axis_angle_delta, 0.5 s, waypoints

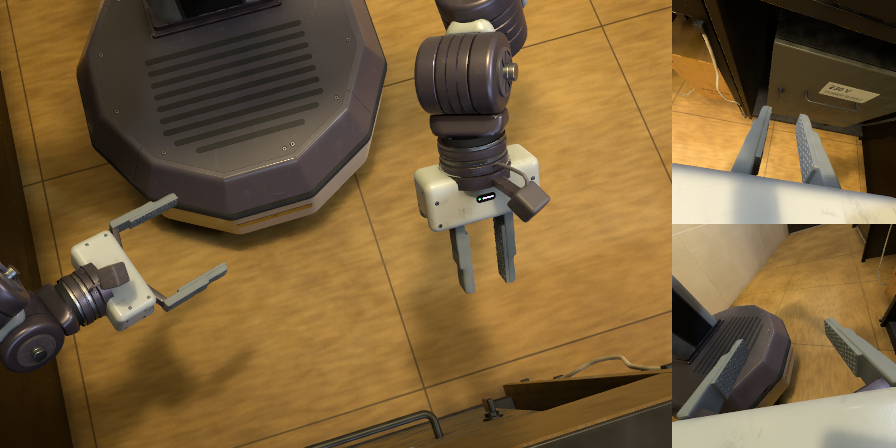R 356 -107 428, -33 87 -37, 94 35 -2, 104. L 538 199 579, 74 -2 -67, -3 -100 0, 32. Camera 603 13 1276, -24 7 -97, 29 96 0

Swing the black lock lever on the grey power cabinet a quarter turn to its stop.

right position: 0.0 0.0 -8.9
left position: -0.1 -0.1 -8.8
